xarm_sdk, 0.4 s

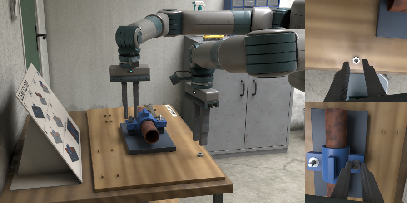R 685 -129 905, 0 0 -100, 99 -15 0, 20. L 505 55 869, 0 -1 -100, 16 -99 1, 29. Base. Camera 918 1166 1342, -22 -93 -29, -97 23 -1
right.set_servo_cartesian([684.5, -129.4, 904.8, -179.9, 0.0, 81.6])
right.set_gripper_position(134)
left.set_servo_cartesian([504.9, 55.0, 869.0, 179.7, -0.1, 8.9])
left.set_gripper_position(192)
base.move(0.0, 0.0, 0.0)

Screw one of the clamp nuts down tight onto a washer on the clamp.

right.set_servo_cartesian([685.2, -129.7, 906.2, -179.8, -0.1, 142.0])
left.set_servo_cartesian([505.3, 55.1, 868.8, 179.7, -0.1, 8.9])
